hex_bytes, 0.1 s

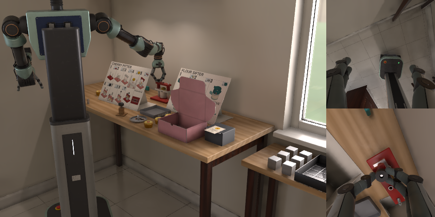R -43 646 2546, 0 100 0, 96 0 29, 18, tips 0 -18 145, 12 18 146, -12 17 146. L -902 637 2328, 0 100 0, 95 0 31, 126, tips 0 75 145, 12 -74 147, -12 -74 147. Base. Camera 796, 0 32 95, 100 1 0

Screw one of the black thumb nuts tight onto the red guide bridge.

8107FB80180E802AB3F9C800800800800800800800800800800800800800800800000800800800800800800800800800800800800
